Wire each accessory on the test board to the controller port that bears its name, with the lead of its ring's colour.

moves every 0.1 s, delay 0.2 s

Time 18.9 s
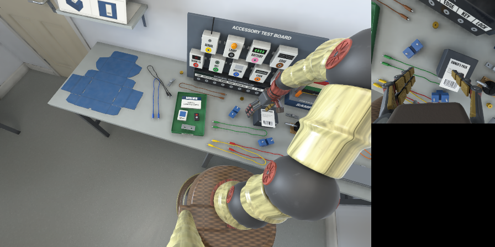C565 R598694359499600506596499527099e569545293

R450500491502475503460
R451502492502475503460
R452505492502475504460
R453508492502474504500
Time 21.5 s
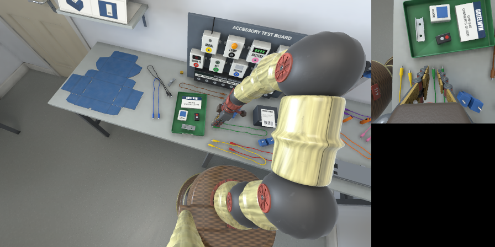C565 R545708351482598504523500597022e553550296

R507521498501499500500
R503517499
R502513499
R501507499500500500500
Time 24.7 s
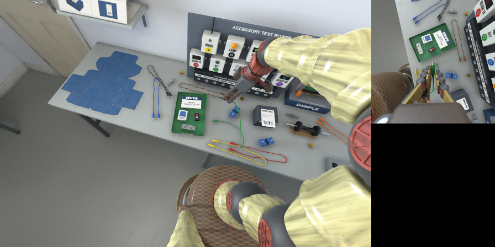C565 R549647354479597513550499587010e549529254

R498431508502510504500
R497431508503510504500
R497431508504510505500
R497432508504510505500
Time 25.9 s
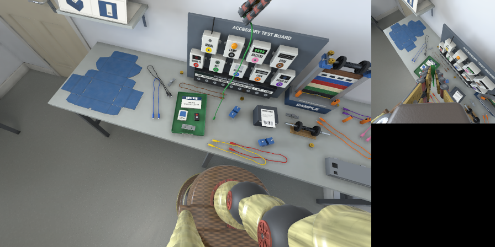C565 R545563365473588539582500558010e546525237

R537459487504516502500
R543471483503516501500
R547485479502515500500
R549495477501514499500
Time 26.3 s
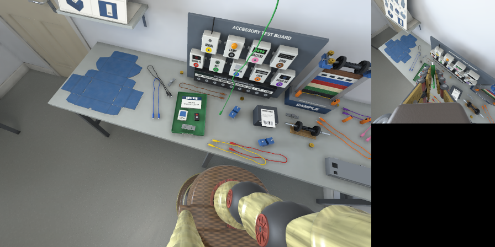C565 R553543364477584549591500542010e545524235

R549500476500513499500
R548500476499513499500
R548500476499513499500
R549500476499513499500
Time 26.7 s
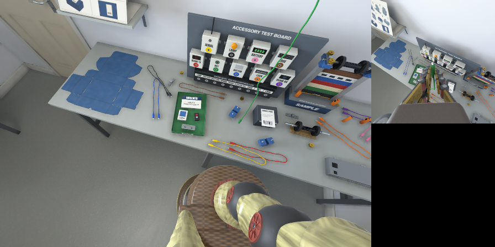C564 R574537354488582556598500521010e540525231

R549500476500513499500
R549500476499513499500
R549500475499514499500
R549501476499514500500
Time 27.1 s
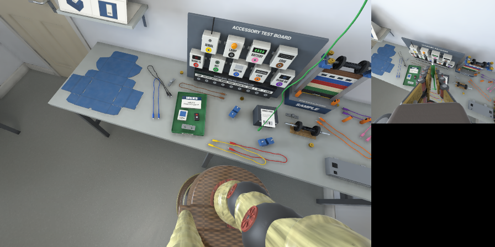C564 R594537345498582557600500503010e536525232

R549501476500513500500
R549500476500513499500
R548500476499513499500
R548500476499513499500
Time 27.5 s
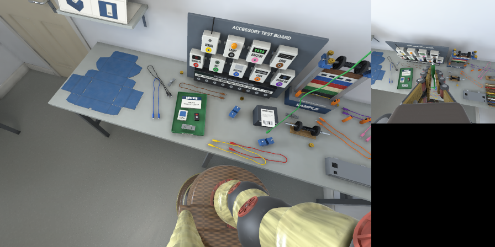C564 R613538335508582556599501484010e535525236

R549501476499513499500
R549501475499513499500
R548501475499513500500
R548500475500513500500
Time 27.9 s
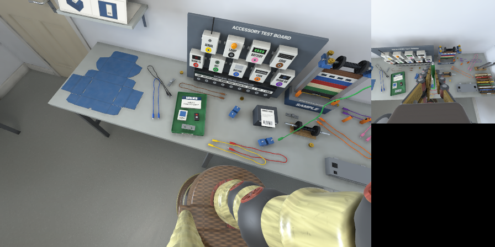C564 R633537325519582554594501466010e538524241

R548500475500513499500
R548500475499513499500
R547500476499513499500
R547500477500513499500
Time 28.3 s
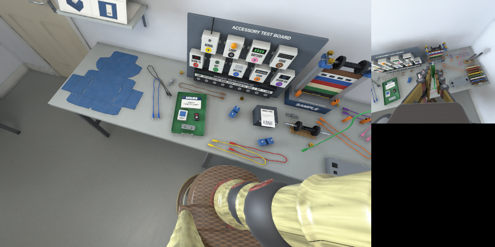C564 R650538316526582550588501452010e545524245

R542500478500512499500
R534500481500510499500
R524500486499507499500
R515499490499505499500e510498502
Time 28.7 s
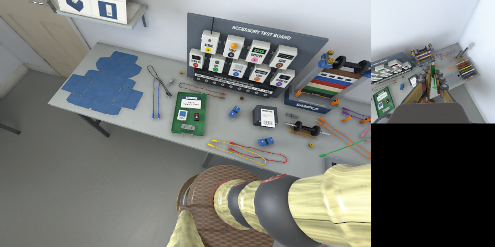C564 R671538305536583544576501436010e555524248

R507498495
hold
R499499499
hold
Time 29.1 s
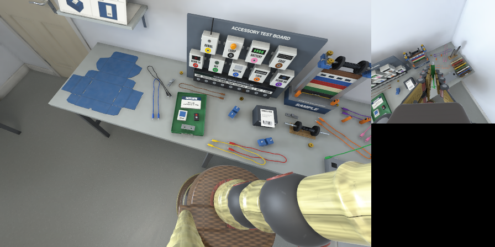C564 R679539301540583540571500430010e559525249

hold
hold
R497499498
R496499498
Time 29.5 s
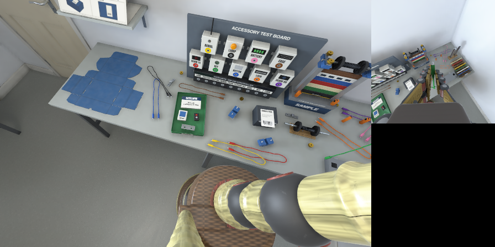C564 R679539301540583540571500430010e560525249

hold
hold
hold
R499500499
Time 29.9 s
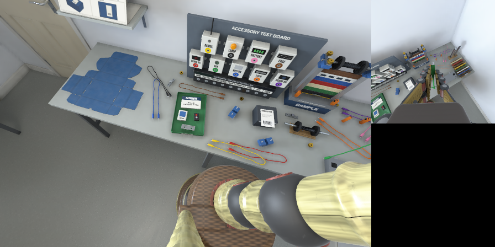C564 R679539301540582540571500430010e559524249

R497509500
R496520502
R494535505
R493546507
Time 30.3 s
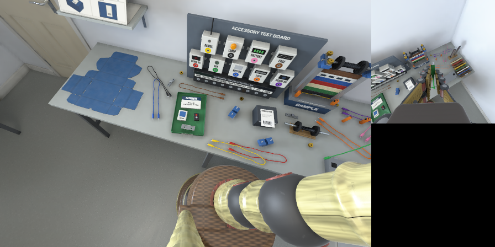C564 R678541301540583540571500430010e558524249

R489556511500500501500
R484559515
R475555523499498502500
R466547531498496502500
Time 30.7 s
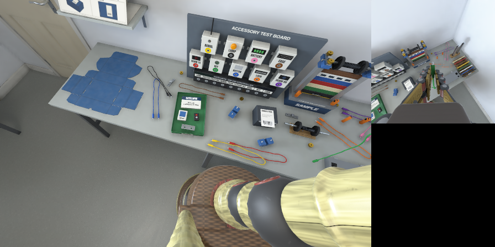C564 R677556304540582540571500430010e551525247

R459537537497495503500
R456531540497495503500
R455528541497495504500
R455529542497494504500
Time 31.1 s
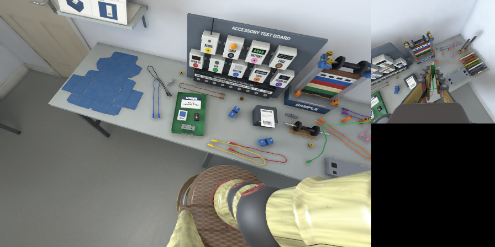C564 R664581318536585539574500433010e545526245

R455528542497494504500
R455528541497494504500
R455529541497494504500
R456532541496494503500
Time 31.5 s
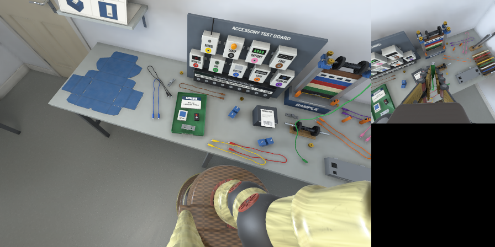C564 R646593336529588537579499439010e545526244

R458535540496494503500
R461539538497494504500
R465545535497494504500
R469549531496494504500
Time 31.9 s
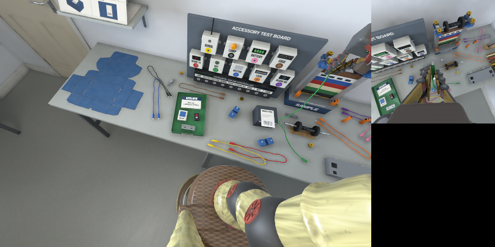C564 R628607353523591533584499445010e549527249

R474555527496494503500
R478558523496494503500
R483562518496494503500
R488564515496494503500
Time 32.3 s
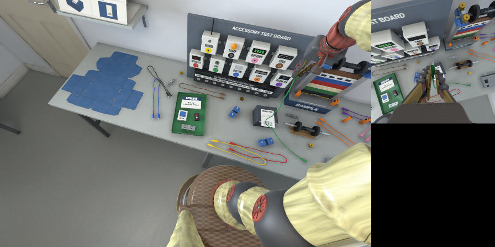C565 R615628367517594529588499452010e555529260

R493566512497495502500
R495567509497495502500
R496566508496495502500
R497564509496495502500
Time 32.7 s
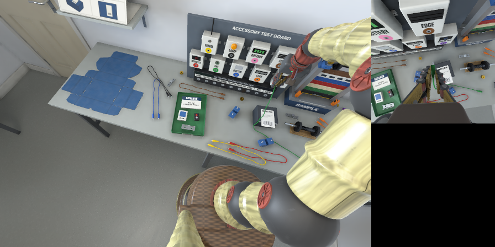C565 R609655374511596524592500460010e562535276

R499560513497496501500
R501555515498497501500
R503548518499498501500
R505542519500498500500
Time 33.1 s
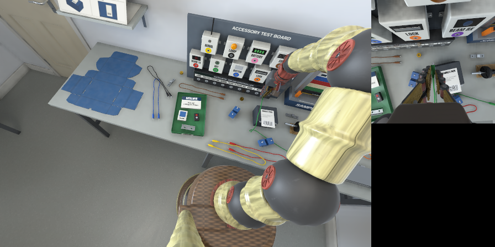C565 R608682378507598519594500466010e569545293

R507537521
R508532521
R507525519
R506518515
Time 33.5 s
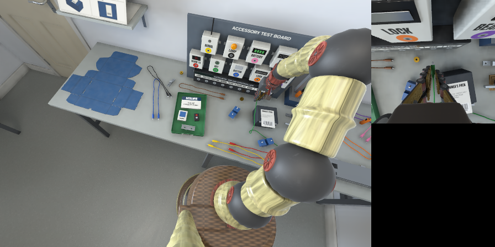C565 R609701386506598517595500469010e575557307

R504509508
hold
hold
hold
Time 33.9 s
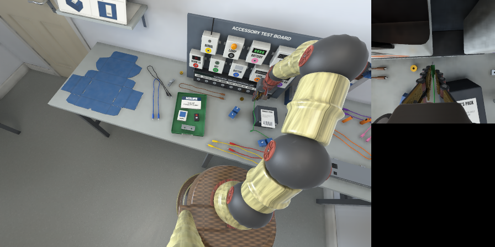C565 R611710392506598517595500469010e578565314

hold
hold
R500498500
R500498501
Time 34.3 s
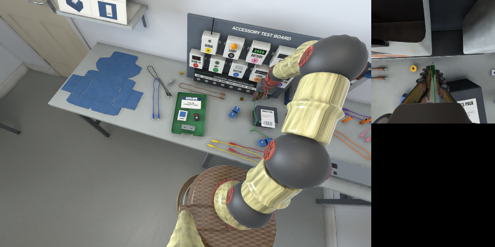C565 R612710393506598518595500469010e578565315

R500498500
hold
hold
R501497502500499500500
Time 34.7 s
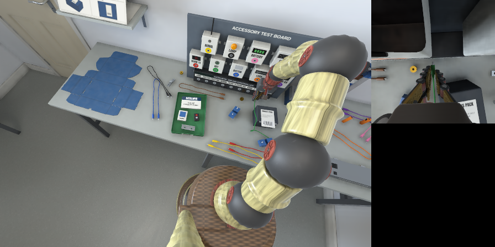C565 R612710393506598518595500469010e578565315

R503497505500498500500
R504497506
R502498505
R501497504
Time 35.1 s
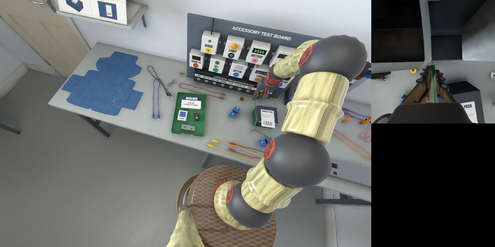C565 R613709394506598518596500470010e579566315

R500497504
hold
hold
R500497502
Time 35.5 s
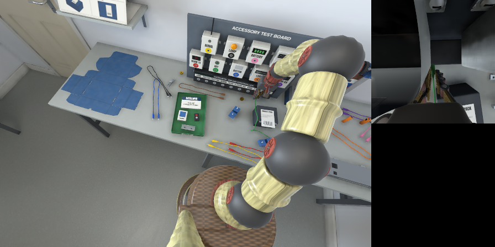C565 R613709396505598517596500471010e579567317

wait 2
R501497504
R501497506
R502496507502500499500
R502496508
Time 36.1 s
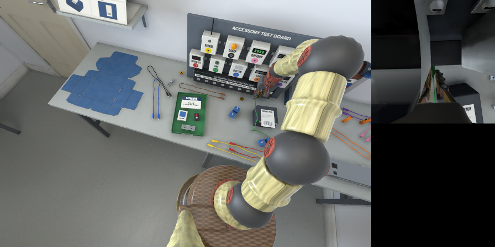C565 R613709397505598517596500471010e579567317

R502496509
R502496508
hold
hold
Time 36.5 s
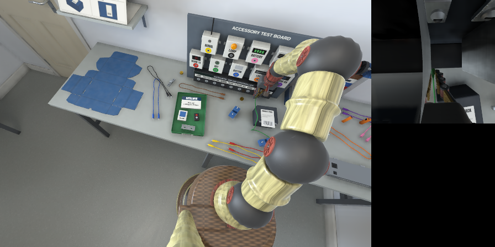C565 R614709398505598517596500470010e579568318

R501497503
R500498500502500500500
R499498499501500500500
hold
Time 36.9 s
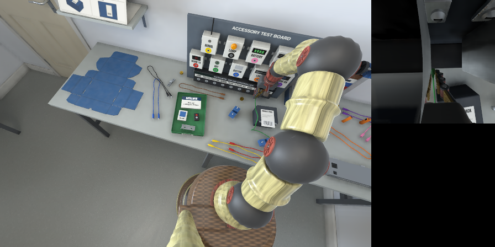C565 R614710398505598517596500471010e579568318

hold
R499498499500500500511
hold
hold
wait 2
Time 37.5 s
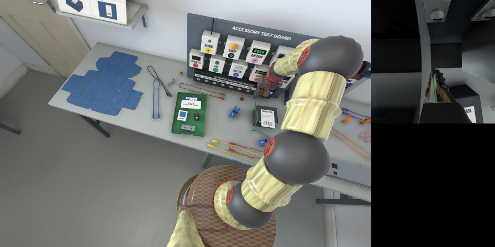C565 R614710397505598517596500471010e579567317

hold
hold
hold
R499497498
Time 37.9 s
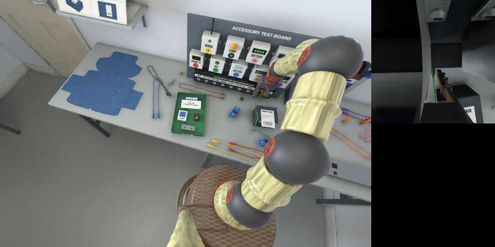C565 R614710397505598517596500471022e579567317

R498491492
R494483486
R487475481501504500500
R480473480500510500500
R473478489500517500500
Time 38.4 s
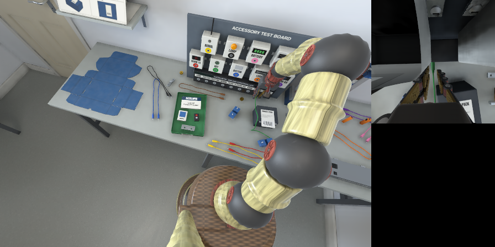C565 R612705394505598518595500470022e578564314

R469486501499522500500
R467491509499525500500
R468493510499526500500
R468494509500526500500
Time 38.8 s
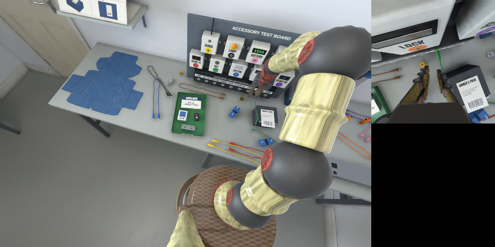C565 R601698392510598516585500447022e571557309

R468496508500526500500
R469499508500526500500
R469502508500526500500
R470504509501526500500
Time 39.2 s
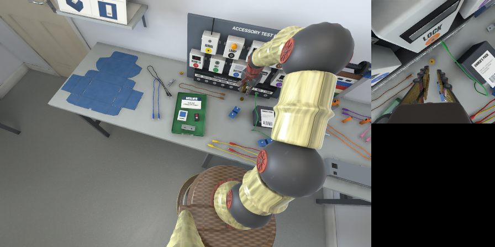C565 R588696396516598511559499419022e562557312

R470506508501526501500
R470508508500526501500
R470509508500526500500
R470510508500525500500
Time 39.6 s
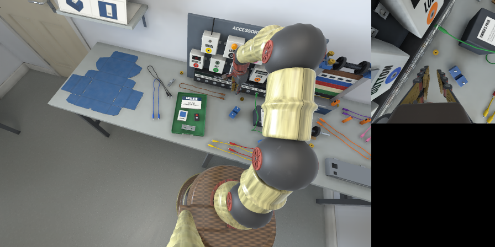C565 R576699399518598505525500403022e555560317

R471511508501525500500
R474510507501523500500
R478509505500519500500
R484507504500514501500
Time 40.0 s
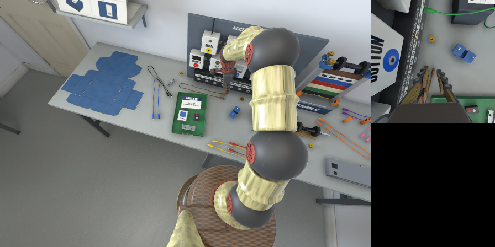C565 R563704403520598498489500401022e549567323

R489504503501510501500
R495501501501506501500
hold
R501499499500500500500
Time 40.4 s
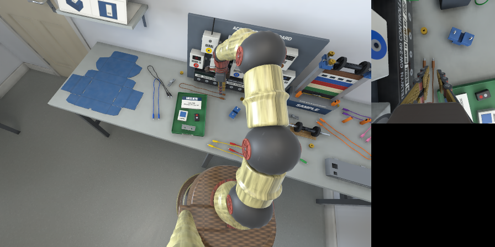C565 R557707405518598494470500405022e546571327

hold
hold
R501498499
hold
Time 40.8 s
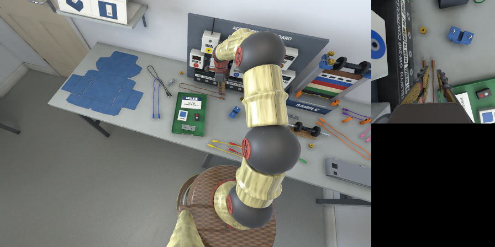C565 R557707405518598494470500405022e545572328

R502498498
R502498498
hold
hold
hold
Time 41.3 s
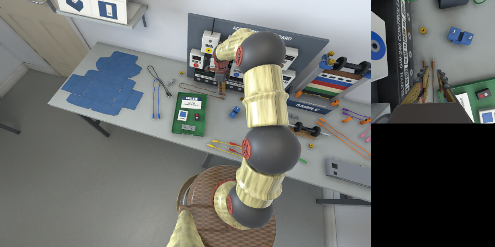C565 R557707405518598494470500405022e546572327

R503504498
R505512497
R507520497
R507523497500501500500
R505523498
R503520498
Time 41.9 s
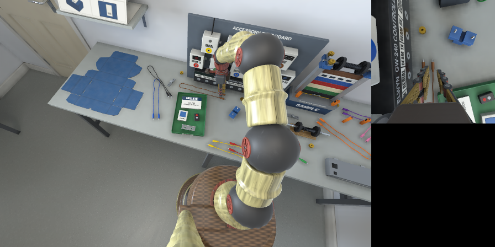C565 R559712405518598494470500405022e546574329

R502516499
R501512499
R501507498
hold
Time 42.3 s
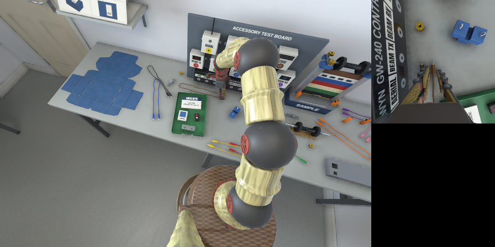C565 R560721404518598494469500405022e547580332

hold
hold
R500500499500500500479
hold
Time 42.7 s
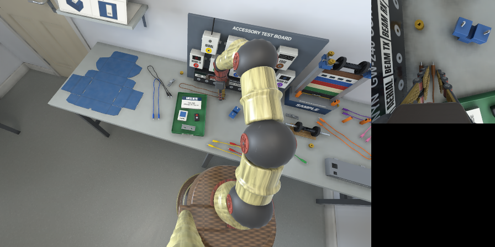C565 R560723405518598494469500405021e547581333

hold
hold
hold
hold
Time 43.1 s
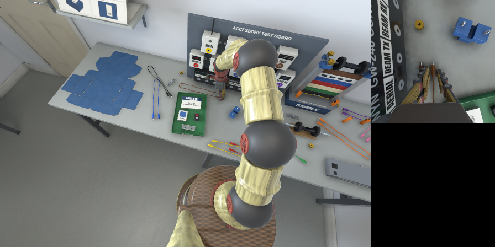C565 R560723405518598495469501405020e547581333

hold
hold
hold
R501499498
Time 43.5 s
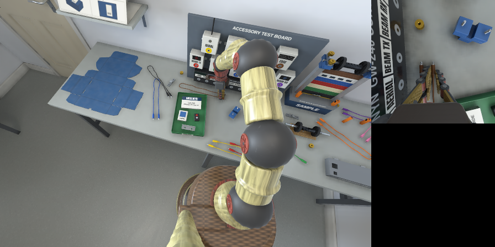C565 R560723404518598495469501405011e547581333

hold
hold
R501488498
R501476498
R499459495500498500500
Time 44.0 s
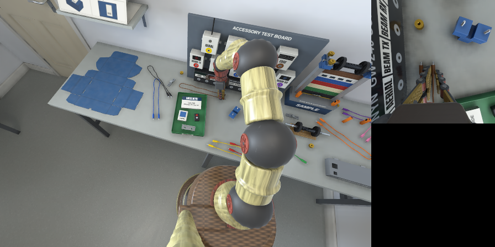C565 R560723404518598494469500405010e547581333

R498450488500496500500
R495442480500494500500
R493439471499491500500
R491439466499489500500
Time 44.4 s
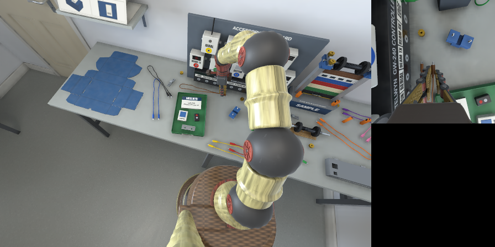C565 R559706401519598496473501404010e547571326

R491441463499489499500
R491442463498489499500
R491442463498488499500
R490441463499488500500
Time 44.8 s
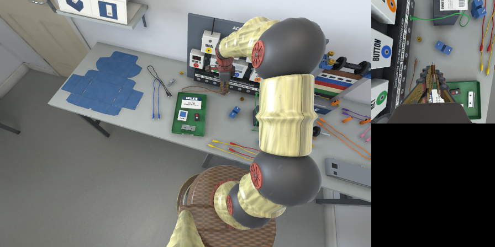C565 R555682387520598499488502401010e545552307

R490441461499488499500
R491441461499488499500
R491441463498488499500
R490442463498488500500
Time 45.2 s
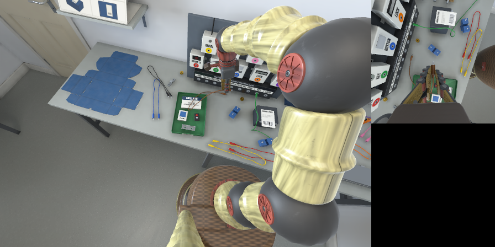C565 R551661374521598502503502400010e544538284

R490442463499488500500
R491441462499488500500
R491440462499488499500
R490441462499488499500
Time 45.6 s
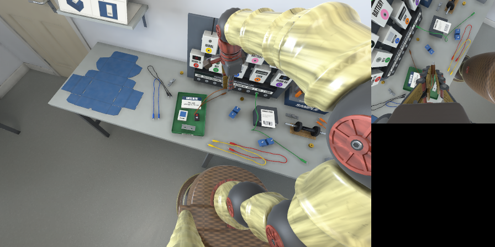C565 R546635358522597506523501403010e546530259

R490442463499488499500
R490442463499489500500
R491441464499488500500
R494437469500487498500
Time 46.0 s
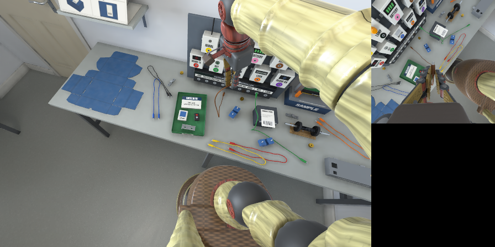C564 R542611343522597510539501408010e549528237

R498435479501486497500
R505435499502486495500
R512438518504486493500
R520444534506486492500
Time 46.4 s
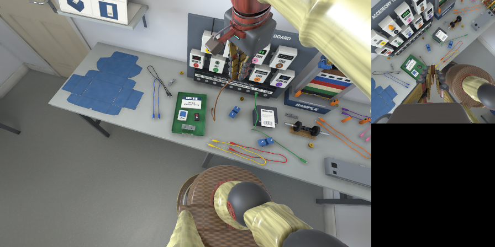C564 R539585333522596516556501417010e555528223

R526449541508485491500
R532452541509485491500
R536453537510484492500
R539456530510484493500
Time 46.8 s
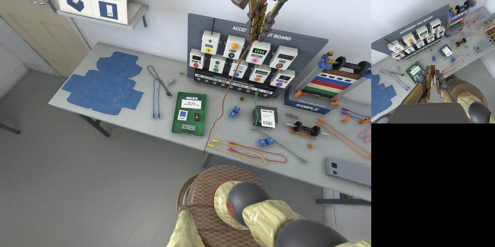C564 R548563346528592529572500430010e552526227

R539461523509485494500
R536470514507487495500
R531478505505489496500
R527488495504491498500
